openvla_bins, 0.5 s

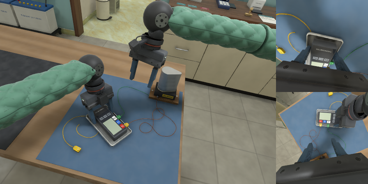R 11 -42 608, -23 83 51, -88 -40 26, 60. L -142 92 693, 8 83 55, 72 -43 54, 72. Camera 592, 11 -70 -70

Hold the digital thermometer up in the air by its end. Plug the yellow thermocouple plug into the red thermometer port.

128 128 128 128 128 128 139 130 94 99 128 128 128 189
